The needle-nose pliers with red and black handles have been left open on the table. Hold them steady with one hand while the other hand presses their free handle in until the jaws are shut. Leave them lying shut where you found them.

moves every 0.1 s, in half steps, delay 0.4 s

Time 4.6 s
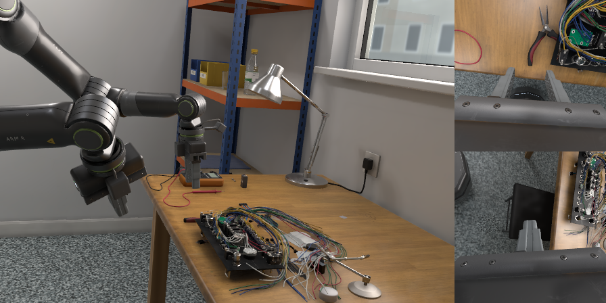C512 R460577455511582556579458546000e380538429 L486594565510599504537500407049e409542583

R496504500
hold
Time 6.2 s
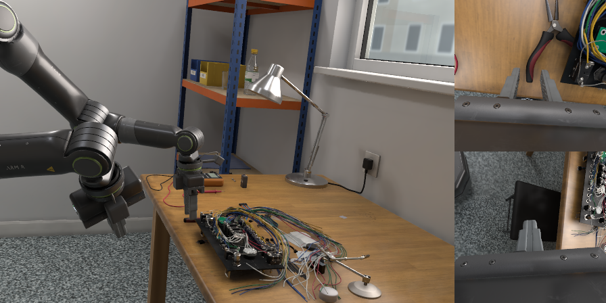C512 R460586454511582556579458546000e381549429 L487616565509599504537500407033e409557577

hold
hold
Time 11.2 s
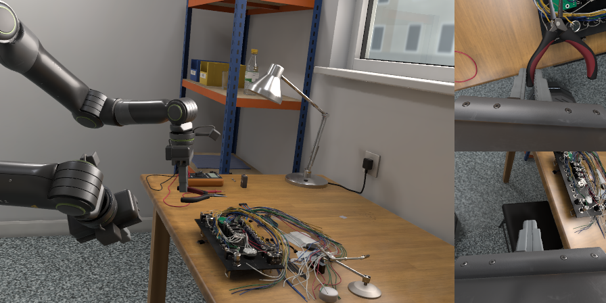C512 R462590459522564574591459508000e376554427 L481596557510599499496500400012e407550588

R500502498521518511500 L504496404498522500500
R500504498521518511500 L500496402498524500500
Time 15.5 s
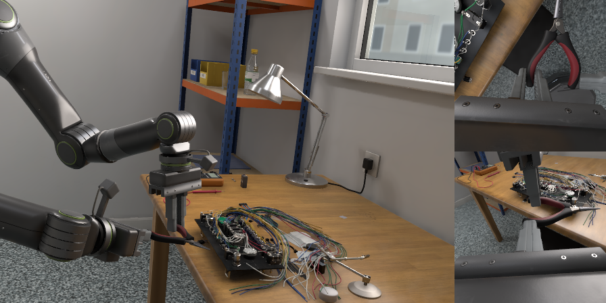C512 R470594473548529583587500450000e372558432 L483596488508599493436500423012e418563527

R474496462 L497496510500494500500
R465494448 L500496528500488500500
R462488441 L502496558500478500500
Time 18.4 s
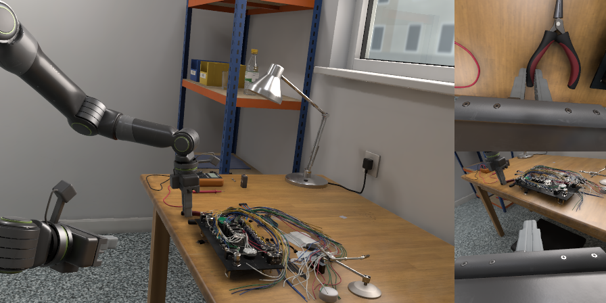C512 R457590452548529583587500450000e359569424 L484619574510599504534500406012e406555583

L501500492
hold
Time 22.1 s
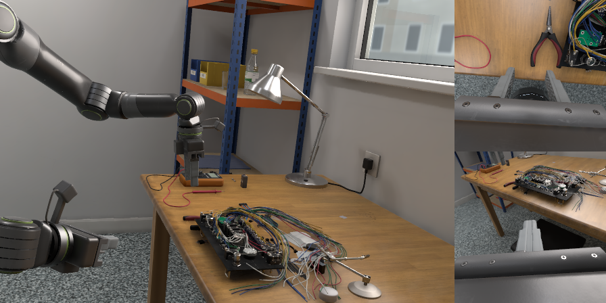C512 R458590452548529583587500450000e360568424 L485593570510599504533500406049e409545590

hold
hold
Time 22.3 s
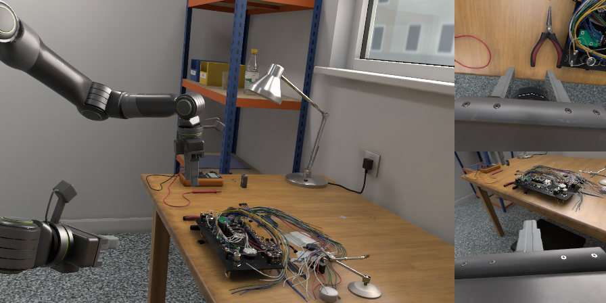C512 R458590452548529583587500450000e360568424 L485593570510599504533500406049e409545590

done
